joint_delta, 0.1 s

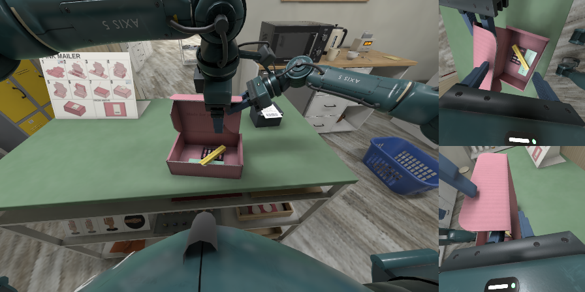R joints 94 48 -91 91 -42 50 -58, 528 -77 1046, 11 85 -52, 99 -11 4, 28. L joints 115 12 -88 99 -87 89 -9, 434 -35 1091, 38 -5 -92, -92 11 -38, 93. Torso joints 355. Base. Head -5 44. Camera 111 -7 1286, 71 -6 -70, -9 -100 0

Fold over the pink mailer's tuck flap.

R504505496508495498507536 L523479525406539539431465 B500500500 E501500
